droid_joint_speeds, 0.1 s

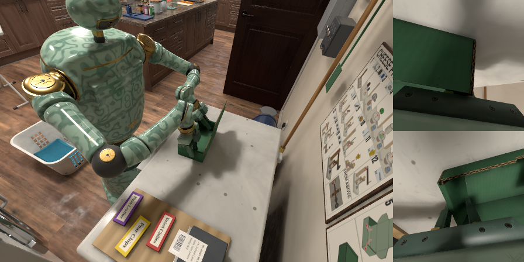R joints 83 18 -81 99 97 -111 111, 508 -28 44, 25 3 -97, -6 100 2, 32. L joints 59 44 -73 127 51 -108 113, 504 174 28, 69 5 -72, -7 100 0, 9. Torso joints 282. Base. Camera 696 -494 656, -26 67 -70, 90 42 7

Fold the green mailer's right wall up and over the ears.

[-0.29, 0.13, -0.31, 0.56, -1.76, 0.20, 0.42, 0.71, 0.00, 0.01, 0.00, 0.00, 0.00, 0.01, 0.00, 1.00, 0.000, 0.000, 0.000, 0.00]
